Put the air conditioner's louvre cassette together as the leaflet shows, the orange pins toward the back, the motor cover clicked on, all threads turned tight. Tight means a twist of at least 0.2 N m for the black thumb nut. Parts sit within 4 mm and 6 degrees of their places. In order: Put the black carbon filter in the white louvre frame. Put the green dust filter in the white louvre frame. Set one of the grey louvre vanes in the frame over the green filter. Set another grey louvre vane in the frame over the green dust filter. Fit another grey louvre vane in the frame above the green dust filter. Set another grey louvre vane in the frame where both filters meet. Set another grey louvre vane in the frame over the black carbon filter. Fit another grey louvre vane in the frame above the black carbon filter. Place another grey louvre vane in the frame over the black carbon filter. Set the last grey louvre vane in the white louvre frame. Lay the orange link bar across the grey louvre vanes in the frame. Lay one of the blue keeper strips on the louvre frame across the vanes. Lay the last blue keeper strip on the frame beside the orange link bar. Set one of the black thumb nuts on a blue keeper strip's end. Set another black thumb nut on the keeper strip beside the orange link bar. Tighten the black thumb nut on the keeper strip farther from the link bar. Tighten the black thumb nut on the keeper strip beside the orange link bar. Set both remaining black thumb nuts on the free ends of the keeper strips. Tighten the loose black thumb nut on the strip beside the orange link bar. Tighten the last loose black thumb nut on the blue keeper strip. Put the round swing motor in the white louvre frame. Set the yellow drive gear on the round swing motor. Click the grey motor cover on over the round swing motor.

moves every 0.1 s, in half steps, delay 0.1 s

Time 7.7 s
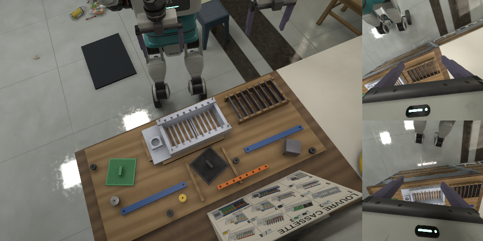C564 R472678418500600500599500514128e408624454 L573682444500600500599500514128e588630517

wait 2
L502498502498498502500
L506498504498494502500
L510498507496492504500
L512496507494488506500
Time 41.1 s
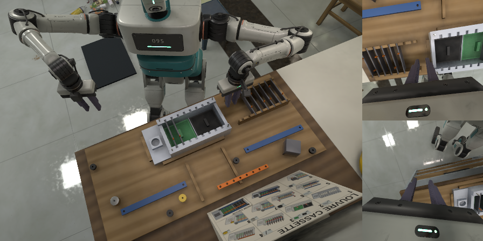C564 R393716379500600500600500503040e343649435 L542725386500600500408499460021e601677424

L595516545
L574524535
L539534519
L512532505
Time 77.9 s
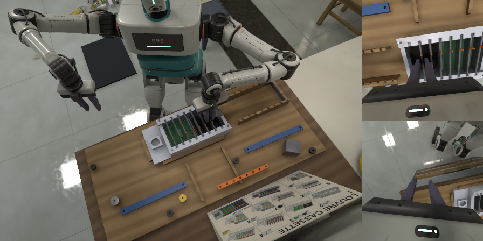C564 R393716379500600500600500503040e343649435 L516735372500600500408500460015e585681399

L500480500
L504458500
L533456514
L572464535500500500506
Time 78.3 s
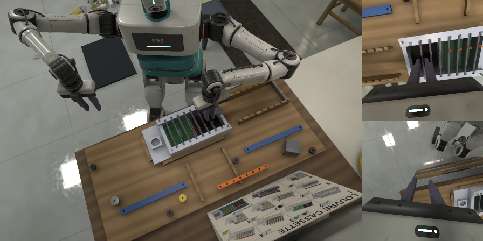C564 R393716379500600500600500503040e343649435 L516731372500600500408500460015e585680399

L597476547
L605486550
L607492552
L609494552
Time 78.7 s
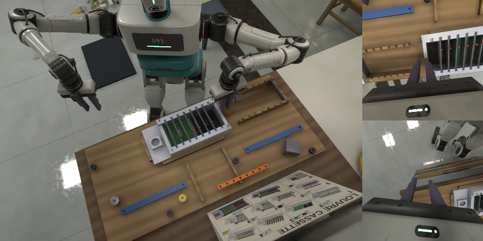C564 R393716379500600500600500503040e343649435 L535725381500600499409500460015e598679418

L611496552
L609498552502502500500
L609500552e505504627
L609502552e494510618
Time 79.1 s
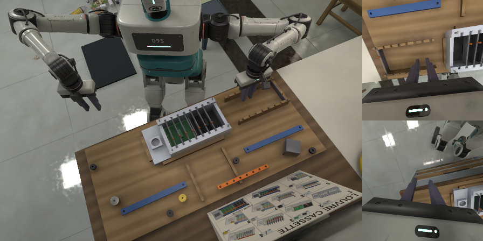C564 R393716379500600500600500503040e343649435 L559724392499600499408499460021e606679448

L609504552e482496613
L609508552e472466606
L605512548e467452592
L595516543
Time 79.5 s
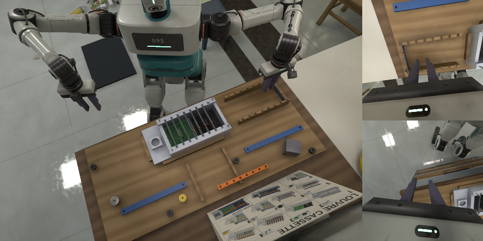C564 R393716379500600500600500503040e343649435 L583725403499600500408499460021e602677474

L564526531500500498500
L529536514
L508528503
hold
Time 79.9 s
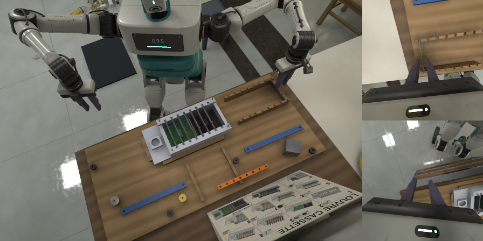C564 R393716379500600500600500503040e343649435 L598731410500600500408500460021e598673485

hold
hold
L502510496
L502522494
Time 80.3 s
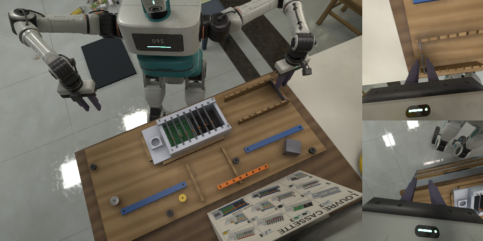C564 R393716379500600500600500503040e343649435 L598732410500600500408500460021e598673485

L502530496
L500534498
L500528500
L500520500500500500479
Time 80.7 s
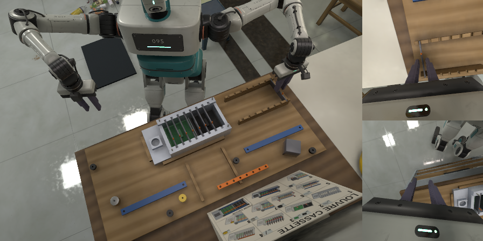C564 R393716379500600500600500503040e343649435 L598738409500600500408500460021e598673484

L500510500
L500504500
hold
hold
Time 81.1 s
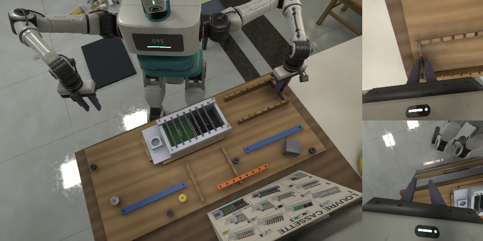C564 R393716379500600500600500503040e343649435 L598741409500600500408500460005e598673484

hold
L500496500
L500478500
L500452500
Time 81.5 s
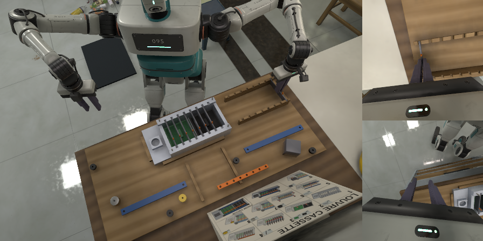C564 R393716379500600500600500503040e343649435 L598740409500600500408500460004e598673484

L496422498e505502492
L488406493e507488484
L452422477e513474463
L411448460e518468439
